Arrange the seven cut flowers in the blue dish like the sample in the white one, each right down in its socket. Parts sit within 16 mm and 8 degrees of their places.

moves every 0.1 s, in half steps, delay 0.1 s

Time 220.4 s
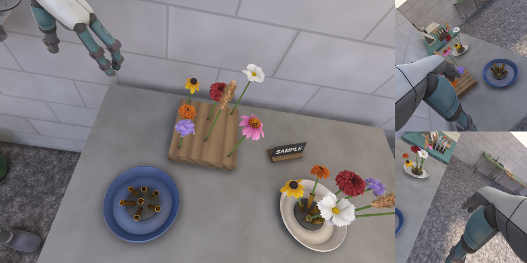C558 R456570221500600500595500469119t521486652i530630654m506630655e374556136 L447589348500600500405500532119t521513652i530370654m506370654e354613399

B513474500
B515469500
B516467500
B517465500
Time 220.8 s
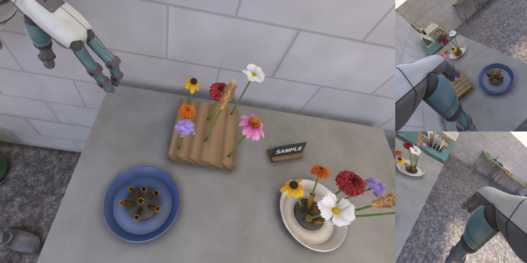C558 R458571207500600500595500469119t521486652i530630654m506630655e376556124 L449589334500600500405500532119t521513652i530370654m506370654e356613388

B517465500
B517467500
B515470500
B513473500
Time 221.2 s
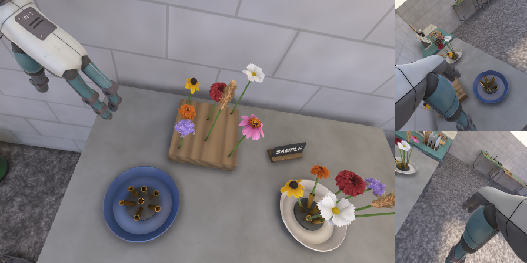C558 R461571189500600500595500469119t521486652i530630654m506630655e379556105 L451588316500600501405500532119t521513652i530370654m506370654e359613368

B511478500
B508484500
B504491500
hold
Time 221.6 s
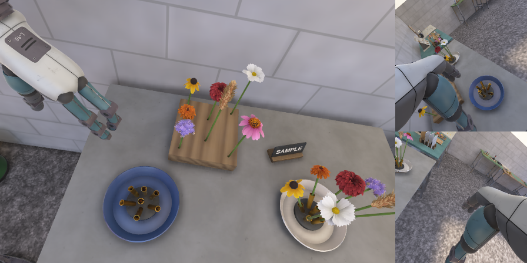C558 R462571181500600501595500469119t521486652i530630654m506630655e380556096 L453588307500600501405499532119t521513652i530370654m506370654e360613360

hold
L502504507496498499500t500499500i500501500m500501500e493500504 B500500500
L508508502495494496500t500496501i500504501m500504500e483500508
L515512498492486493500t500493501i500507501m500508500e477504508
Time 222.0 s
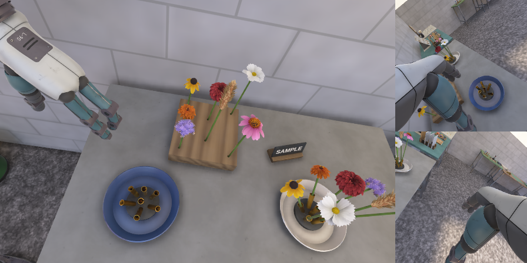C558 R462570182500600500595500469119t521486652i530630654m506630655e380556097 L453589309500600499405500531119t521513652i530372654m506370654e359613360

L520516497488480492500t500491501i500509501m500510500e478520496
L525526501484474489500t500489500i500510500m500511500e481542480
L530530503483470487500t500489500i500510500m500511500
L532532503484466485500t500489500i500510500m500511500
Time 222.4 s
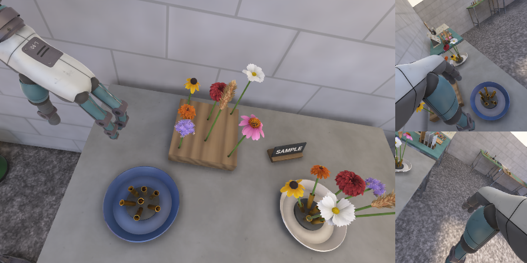C558 R462570181500600500595500469119t521486652i530630654m506630655e380556096 L458593308508599490401509515097t522501653i530384655m506383654e355617359

L532530503486466483500t500489500i500510500m500511500
L528534504488466484500t500489500i500511500m500511500
L527536506488464484500t500489500i500510500m500511500
L526538510488464484500t500490500i500510500m500511500
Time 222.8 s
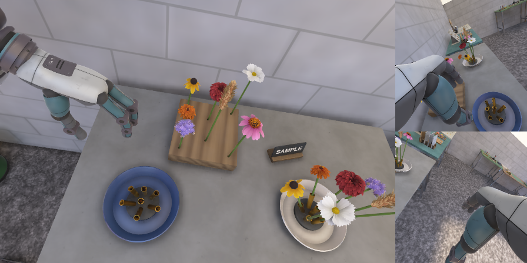C558 R462570181500600500595500469119t521486652i530630654m506630655e380556096 L465600309522596483403520488070t522488653i530397655m506397654e351629351

L525540514489466482500t500490500i500511500m500511500
L524544519489466482500t500491500i500511500m500511500
L523546521487468482500t500491500i500506500m500505500
L521548527485468481500t500498500i500505500m500505500
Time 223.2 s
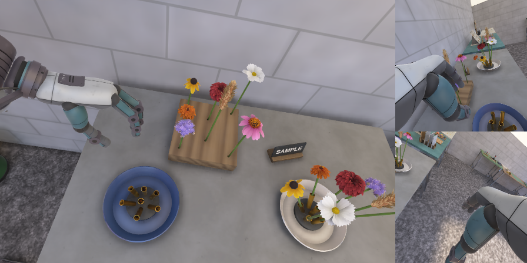C558 R462570181500600500595500469119t521486652i530630654m506630655e380556096 L472609313540590481414530459043t522475653i530411655m506411655e344644337

L520550533485468479500t500498500
L519552541483470479500t500501500m500501500
L520556547481472478500t500496499i500504499m500501499
L517556557479474477500t500499500i500501500m500501500
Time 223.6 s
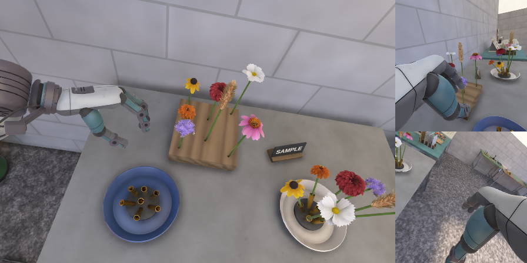C558 R462570181500600500595500469119t521486652i530630654m506630655e380556096 L476618320555581480428534440040t522473653i530413655m506413654e338653325

L515558565480476475500m500501500
L514558575478478475500t500497500i500502500m500501500
L514560583474480476500t500498500i500499500m500499500e474522447
L515558594472486475500i500499500
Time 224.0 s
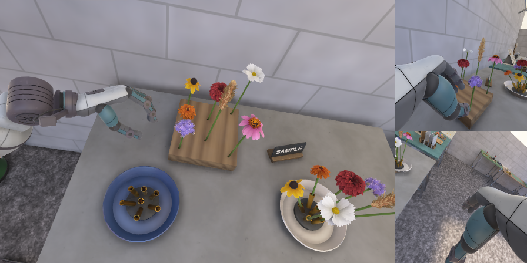C558 R462570181500600500595500469119t521486652i530630654m506630655e380556096 L480629334571567478445533424036t522471653i530415655m506414654e331662309

L514556602470488475500
L516552609467492476500
L520544610467494476500m500501500
L524536613467496476500
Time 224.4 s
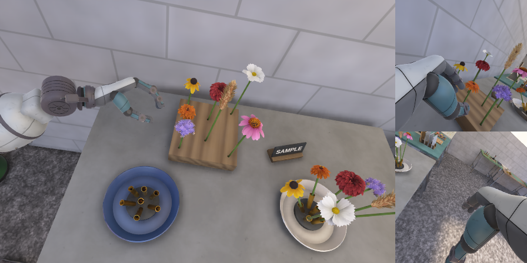C558 R462570181500600500595500469119t521486652i530630654m506630655e380556096 L485640358584545468456521413036t522470653i530414655m506413654e328662311

L529532610467496478500
L537522604468496482500
L542516591469496485500
L542508564474496488500
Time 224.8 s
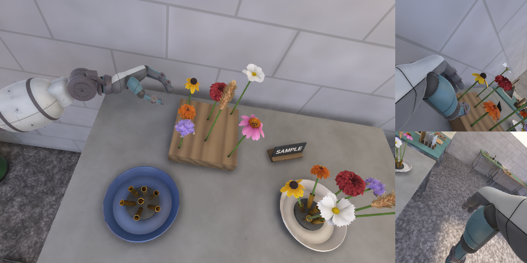C558 R462570181500600500595500469119t521486652i530630654m506630655e380556096 L492644377589526462459508409036t522470653i530414655m506414654e330656323

L539502538482494491500
L530498517489494495500
L519498506
L508498500498498499500
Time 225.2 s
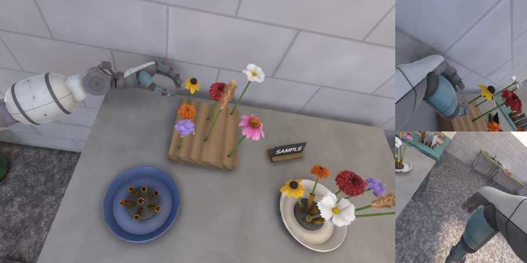C558 R462571181500600500595500469119t521486652i530630654m506630655e380556096 L499645384591516462462499408036t522470653i530414655m506414654e339651328

hold
hold
hold
L514500496t500499500i500502500m500501500
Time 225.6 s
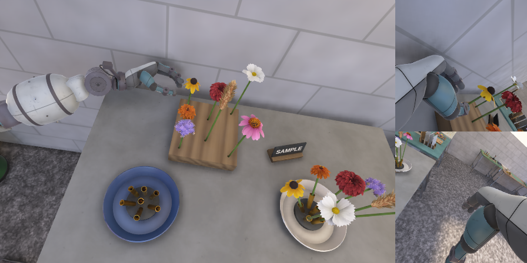C558 R462570181500600500595500469119t521486652i530630654m506630655e380556096 L499645385591516462462498407036t522470653i530414655m506414654e340651328

L526500489t500496500i500506500m500505500
L538500484502500501500
L543504481t499496500i500506500m500505500
L542504483t499496500i500506500m500505500
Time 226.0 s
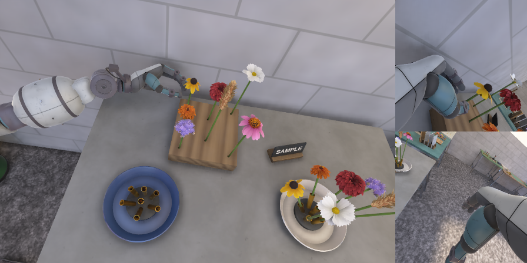C558 R462570181500600500595500469119t521486652i530630654m506630655e380556096 L505645382591516462462499407027t522467653i530419655m506419654e344651326

L535504487i500506500m500505500
L521502492t500496500i500506500m500505500
L512502495t500496500i500506500m500505500
L505502497t500496500i500506500m500505500
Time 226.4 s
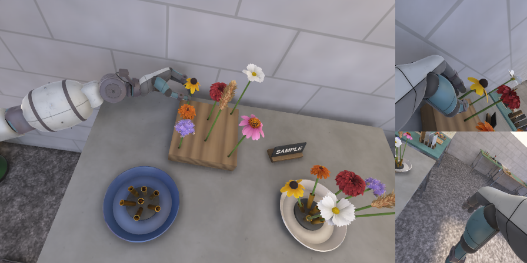C558 R462571181500600500595500469119t521486652i530630654m506630655e380556096 L512645380591516462462499407017t521463653i530426655m506424654e351650324

Lt500496500i500506499m500505500
Lt500496500i500507499m500505500
Lt500496500i500505500m500505500
Lt500496500m500505500
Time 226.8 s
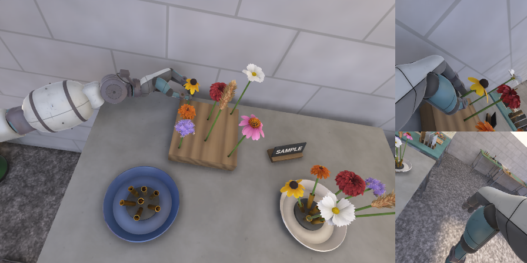C558 R462570181500600500595500469119t521486652i530630654m506630655e380556096 L512646379591516463462499407005t521458653i530434655m506431654e351650324

Lt500498500i500501500m500500499
Lt501495498i500503498m500500499
L500492500t501494498
L502480501t501493498i500505498m500502500
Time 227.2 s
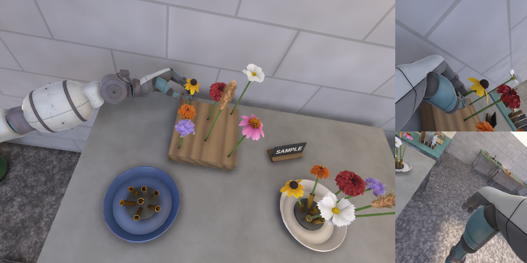C558 R462570181500600500595500469119t521486652i530630654m506630655e380556096 L512645379591516462462499407003t522456653i530434655m506432654e352650323

L504460499
L502446499t500494499
L501436498502502501500m500502499
L498434493501504502500
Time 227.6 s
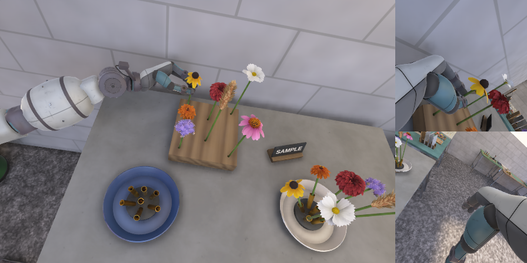C558 R462570181500600500595500469119t521486652i530630654m506630655e380556096 L513636379591516462462499407002t521456653i530435655m506433654e354650322

L481432480500510506500e486492525
L462434464501520513500e463488543
L451438446501526517500e452482557
L449438431503530520500e456476560
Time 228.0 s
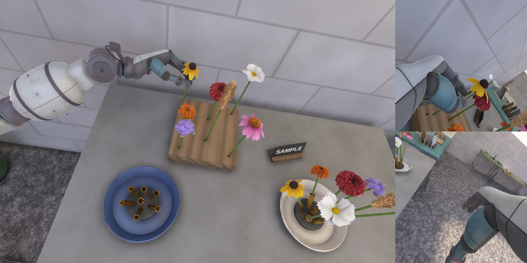C558 R462571181500600500595500469119t521486652i530630654m506630655e380556096 L507623373586523454454497411002t521456653i530435655m506433654e351649326

L457448419502532521500e464470560
L468456410502534523500
L478464402500532523500
L488472399500530523500
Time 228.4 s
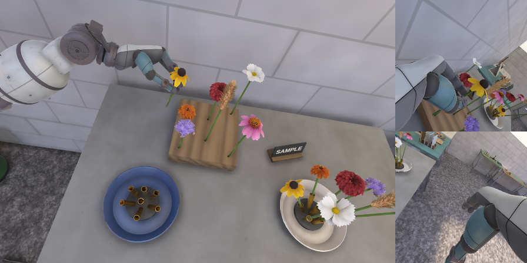C558 R462570181500600500595500469119t521486652i530630654m506630655e380556096 L498613355570536438437489423002t521456653i530435654m506433654e344644337

L499482396498528522500
L508490394498526522500
L515500392498524520500
L520508393499524518500
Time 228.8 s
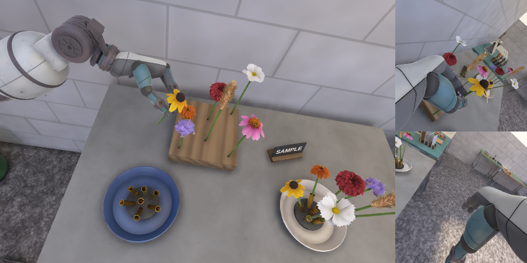C558 R462570181500600500595500469119t521486652i530630654m506630655e380556096 L497610332551544426427478436002t521456653i530435654m506433654e348637343

L524518395497520518500
L527524398497518518500
L531530399497518516500
L533534401496516513500
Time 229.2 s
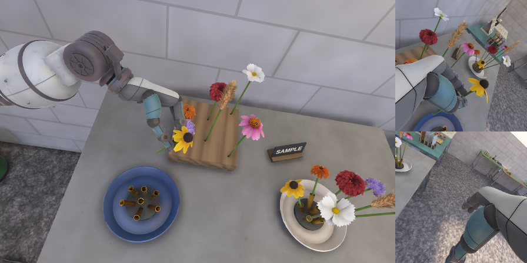C558 R462570181500600500595500469119t521486652i530630654m506630655e380556096 L502614310534549420422467447002t521456653i530435654m506433654e358633343

L532542403496514513500
L532546405498514514500
L529548413499514512500
L525548422499512512500
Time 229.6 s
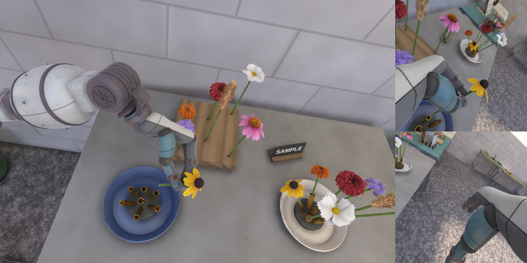C558 R462570181500600500595500469119t521486652i530630654m506630655e380556096 L508623289520550416420458456002t521456653i530435654m506433654e369633337

L518544437497510510500
L512536451498508508500
L506526471500506506500
L504514487
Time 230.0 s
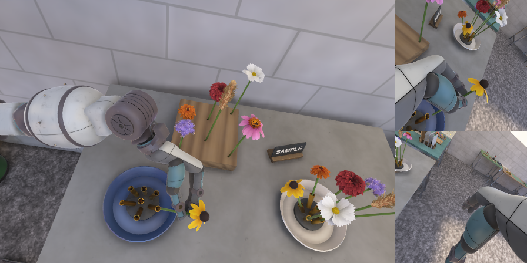C558 R462571181500600500595500469119t521486652i530630654m506630655e380556096 L511632277510550414421452463002t521456653i530435654m506433654e376633330

L501506496
hold
hold
L494510505501502498500
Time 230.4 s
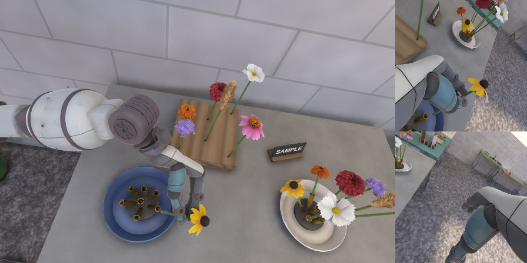C558 R462570181500600500595500469119t521486652i530630654m506630655e380556096 L511633276509550414421451463002t521456653i530435654m506433654e377633329

L490520507503504497500
L487524509503504497500
L489520509
L490520507
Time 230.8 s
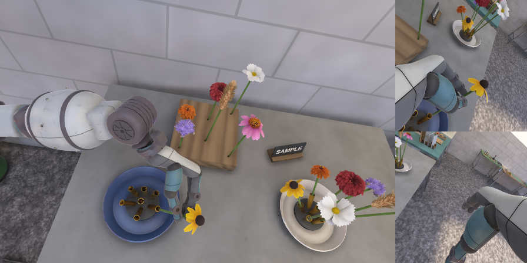C558 R462570181500600500595500469119t521486652i530630654m506630655e380556096 L509638277508551415419454464002t521456653i530435654m506433654e374635330

L491520504
L488522505
L483526510
L480528511
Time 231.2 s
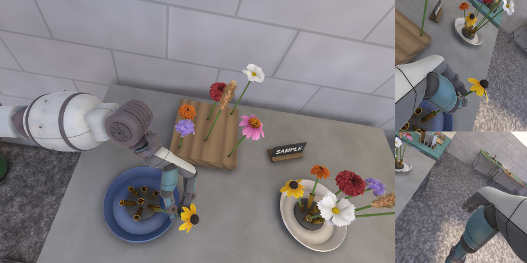C558 R462571181500600500595500469119t521486652i530630654m506630655e380556096 L506643279508551414419453464002t521456653i530435654m506433654e370637331

L480528511
L485524508t501494498
L490516505
hold
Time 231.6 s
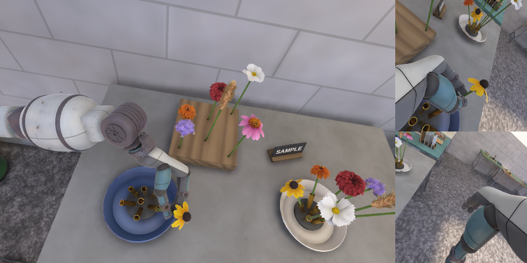C558 R462570181500600500595500469119t521486652i530630654m506630655e380556096 L503647281508551414419453464002t522456653i530435654m506433654e366639331

L499502502
hold
hold
L499500502t500495499i500503499
L499498504t500498500i500501500m500501500
